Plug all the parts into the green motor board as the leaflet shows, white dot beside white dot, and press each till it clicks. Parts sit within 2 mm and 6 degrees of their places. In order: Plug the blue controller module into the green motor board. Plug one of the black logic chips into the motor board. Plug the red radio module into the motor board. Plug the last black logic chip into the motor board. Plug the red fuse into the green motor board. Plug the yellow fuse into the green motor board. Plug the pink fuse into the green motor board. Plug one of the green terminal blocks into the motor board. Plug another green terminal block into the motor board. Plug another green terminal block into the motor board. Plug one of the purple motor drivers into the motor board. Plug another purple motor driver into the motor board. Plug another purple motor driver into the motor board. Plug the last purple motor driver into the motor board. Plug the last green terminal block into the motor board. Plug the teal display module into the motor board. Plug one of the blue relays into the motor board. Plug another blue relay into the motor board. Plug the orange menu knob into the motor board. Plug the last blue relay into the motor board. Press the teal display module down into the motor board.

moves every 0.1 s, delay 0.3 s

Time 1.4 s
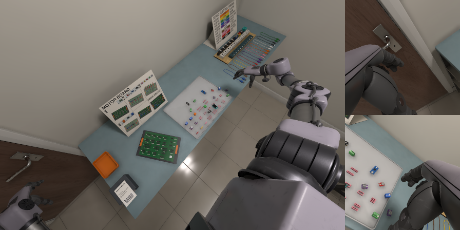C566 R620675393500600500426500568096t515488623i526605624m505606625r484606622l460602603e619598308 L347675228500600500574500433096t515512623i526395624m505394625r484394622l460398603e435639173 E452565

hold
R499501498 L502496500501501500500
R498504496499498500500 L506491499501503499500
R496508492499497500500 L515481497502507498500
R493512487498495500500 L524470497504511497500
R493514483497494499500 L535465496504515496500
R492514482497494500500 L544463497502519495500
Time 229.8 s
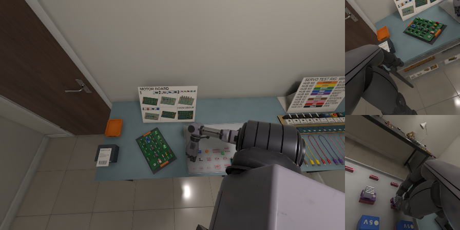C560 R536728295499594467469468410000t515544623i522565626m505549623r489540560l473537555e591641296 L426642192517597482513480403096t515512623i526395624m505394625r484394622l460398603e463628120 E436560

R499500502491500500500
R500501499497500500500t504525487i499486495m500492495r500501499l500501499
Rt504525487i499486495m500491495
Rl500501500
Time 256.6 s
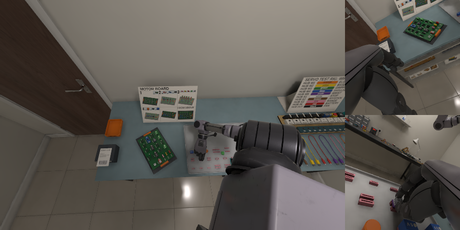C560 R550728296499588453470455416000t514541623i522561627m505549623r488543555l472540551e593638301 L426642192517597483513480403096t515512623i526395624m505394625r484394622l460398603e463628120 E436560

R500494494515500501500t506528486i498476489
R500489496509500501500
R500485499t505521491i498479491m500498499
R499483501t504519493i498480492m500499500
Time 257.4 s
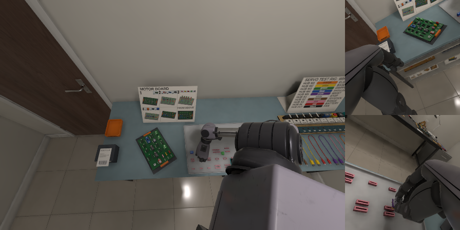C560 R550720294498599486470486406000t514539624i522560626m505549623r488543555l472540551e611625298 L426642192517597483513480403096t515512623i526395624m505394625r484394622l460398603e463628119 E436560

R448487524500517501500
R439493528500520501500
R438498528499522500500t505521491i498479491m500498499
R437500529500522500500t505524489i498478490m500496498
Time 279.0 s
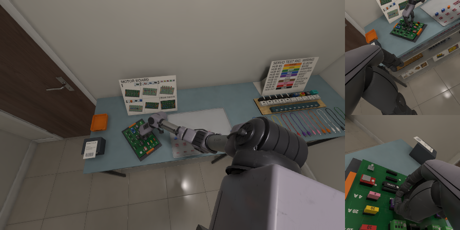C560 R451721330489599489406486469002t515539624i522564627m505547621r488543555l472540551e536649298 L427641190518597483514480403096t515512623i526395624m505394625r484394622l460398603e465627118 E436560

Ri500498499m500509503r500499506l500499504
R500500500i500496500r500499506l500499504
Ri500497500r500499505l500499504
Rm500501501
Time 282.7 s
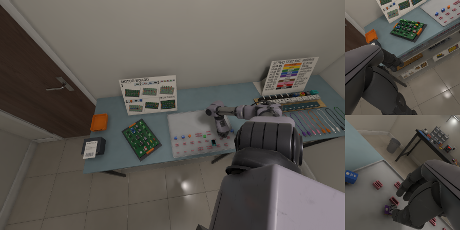C560 R591721339507599488541486410025t515527624i522567626m505567626r489540566l473538559e602619318 L427641190518597483514480403096t515512623i526395624m505394625r484394622l460398603e465627118 E436560

hold
R499501499
R498503498
R498508498
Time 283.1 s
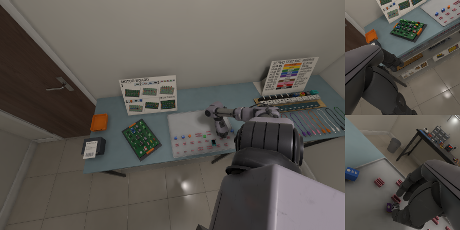C560 R590722339508599488541486410025t515527624i522567626m505567626r489540566l473538559e601621317 L427641190518597483514480403096t515512623i526395624m505394625r484394622l460398603e465627118 E436560

R499511499
R500509500
R500505501
hold
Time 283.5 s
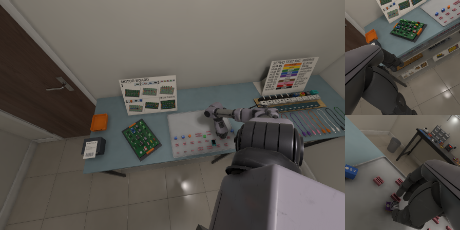C560 R590723338508599488541486410025t515527624i522567626m505567626r489540566l473538559e600623316 L427641190518597483514480403096t515512623i526395624m505394625r484394622l460398603e465627118 E436560

hold
hold
hold
Rt500502500i500497500m500498500
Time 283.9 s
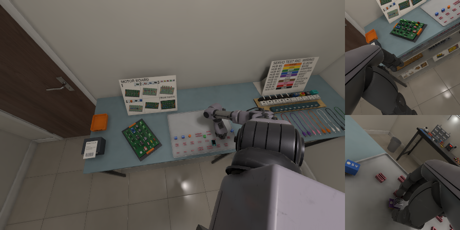C560 R590726338508599488541486410025t515527624i522567626m505567626r489540566l473538559e598626315 L427641190518597483514480403096t515512623i526395624m505394625r484394622l460398603e465627118 E436560

Rt500505500i499494500m500495500
Rt500505500i499494500m500495500
Rt500504500i499493500m500494500
Rt500504500i499493499m500494499
Rt500504500i499493499m500494499
Rt500499500i500498499m500495500
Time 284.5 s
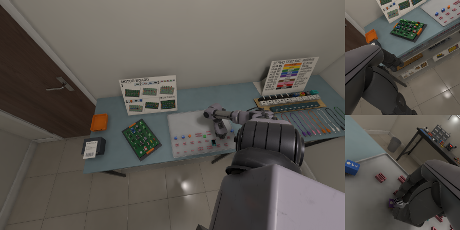C560 R590726338508599488541486410015t515532624i522561626m505562626r489540566l473538559e598625314 L427641190518597483514480403096t515512623i526395624m505394625r484394622l460398603e465627118 E436560

Rm500496501
Rm500496501
Rt500502500m500499500
Rt502515496i499494498m500495497r500500499l500500499
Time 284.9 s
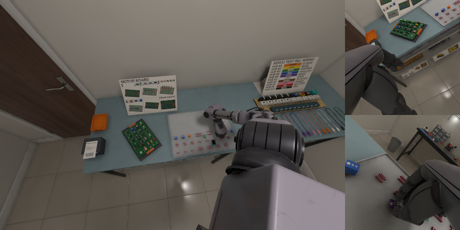C560 R590726338508599488541486410009t515532625i521557626m505556625r489540566l473538559e598625315 L427641190518597483514480403096t515512623i526395624m505394625r484394622l460398603e465627118 E436560

Rt503526490i499488495m500490493r500500497l500500497
Rt503524491
R500497499i499485495m500493497r500500497
R500492499i499483493m500496498r500500497l500500498
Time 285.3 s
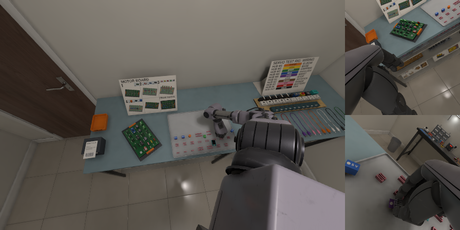C560 R590726338508599488541486410007t515533624i521557625m505553625r489540565l473538559e598625315 L427641190518597483514480403096t515512623i526395624m505394625r484394622l460398603e465627118 E436560

R501485501i499482493l500500498
R501479501t503522491i498481492m500494497r500500497l500500498
R500475501t503523491r500501497l500501498
R500476500t504526489i498479492m500493497l500501498
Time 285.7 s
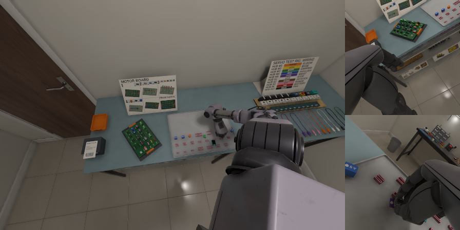C560 R591724339508599489541486410002t515537623i521558626m505549623r489540561l473538556e600624317 L428641191518597483514480403096t515512623i526395624m505394625r484394622l460398603e466626119 E436560

R500485500t504529487i498478491m500492496r500501498l500501498
Rt505529486i498477489r500501498l500501498
Rt505530486i498475489m500490495l500501498
Rr500501499
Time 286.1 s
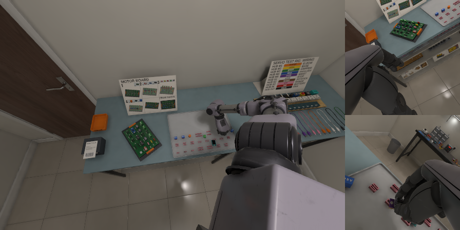C560 R590716338508599489541487410001t514537623i521558626m505549623r488541558l473539554e605612322 L427641190518597483514480403096t515512623i526395624m505394625r484394622l460398603e465627118 E436560

R500500500
B504504497
Rm500492495r500501500 B511510492
B519518487
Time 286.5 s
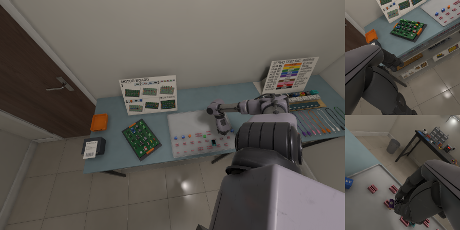C560 R591714340508599489541486410001t514537624i521557626m505548624r488542556l472540551e606610324 L428641191518597483514480403096t515512623i526395624m505394625r484394622l460398603e466626119 E436560

B526525482
B533532477
B539537473
Ri498475488m500493496 B544541470
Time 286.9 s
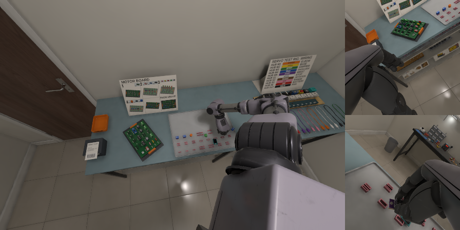C560 R596714340507599488540486409001t514537624i521557626m505548624r488543556l472540551e611609325 L432641193517597483513480403096t515512623i526395624m505394625r484394622l460398603e471626121 E436560

B547544468
B549545466
B551547465
B551547465
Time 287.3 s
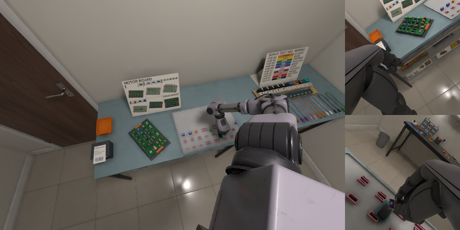C560 R587712336507599488541486410001t514537624i521557626m505548624r488543556l472540551e604608323 L424639189517597483514480403096t515512623i526395624m505394625r484394622l460398603e466625117 E436560

B547544468
B543540470
Rt506531485i498474487m500494497 B539536473
B535532476
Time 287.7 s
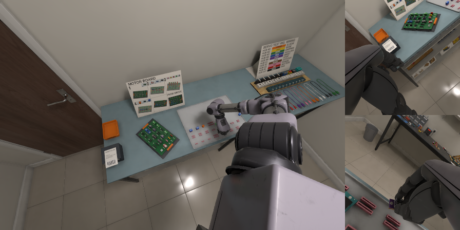C560 R589715336507599488539486409001t514537624i521557626m505548624r488543556l472540551e606610322 L423642191517597482512480403096t515512623i526395624m505394625r484394622l460398603e464627119 E436560

B527526482
B520519486
B512512491
hold
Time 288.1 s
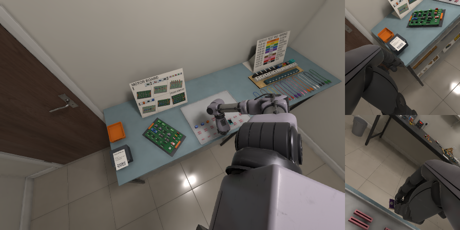C560 R589717340507599488541486410001t514537624i521557626m505549624r488543556l472540551e605613325 L426644192517597483514480403096t515512623i526395624m505394625r484394622l460398603e464629121 E436560

hold
hold
hold
Rm500495498
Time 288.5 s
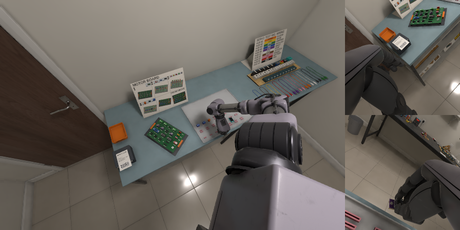C560 R591717335508599489541486410001t514537624i521557626m505549624r488543556l472540551e606612320 L428643188518597483514480403096t515512623i526395624m505394625r484394622l460398603e465629116 E436560

hold
hold
R491501496500503500500
R479501492500507500500
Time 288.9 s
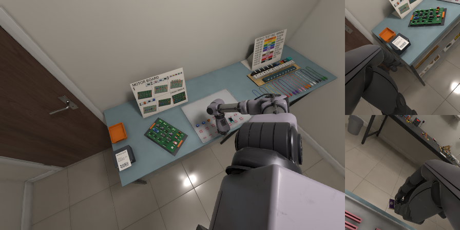C560 R591717335508599488541486410001t514537624i521557626m505549624r488543556l472540551e606612320 L428643188517597483514480403096t515512623i526395624m505394625r484394622l460398603e465629116 E436560

R460501486500516500500
R447500482500525500500t507530485i498473486
R444500484500532500500
R447500487500536500500
